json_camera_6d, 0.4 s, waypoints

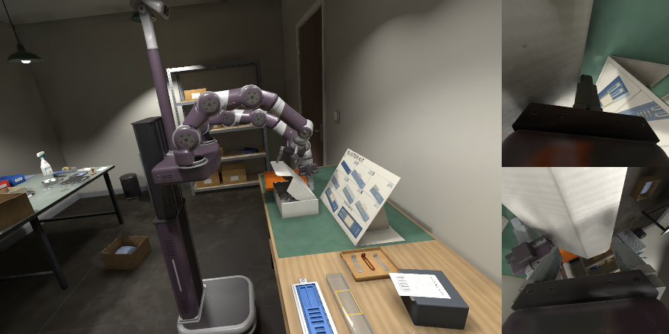R 184 -26 1184, -22 61 76, -97 -20 -12, 94. L 320 110 1251, 20 98 2, 98 -20 0, 0. Base. Camera 618, -11 -94 -32
{"right": {"position": [0.184, -0.026, 1.184], "rotation": [-0.073, 0.767, -0.637, -0.973, -0.195, -0.124], "gripper": 0.094}, "left": {"position": [0.320, 0.110, 1.251], "rotation": [0.000, -0.022, 1.000, 0.979, -0.205, -0.004], "gripper": 0.000}, "base": [0.000, 0.000, 0.000]}

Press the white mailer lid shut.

{"right": {"position": [0.184, -0.027, 1.187], "rotation": [-0.086, 0.764, -0.639, -0.969, -0.212, -0.123], "gripper": 0.094}, "left": {"position": [0.320, 0.110, 1.251], "rotation": [0.000, -0.022, 1.000, 0.979, -0.204, -0.005], "gripper": 0.000}, "base": [0.000, 0.000, 0.000]}
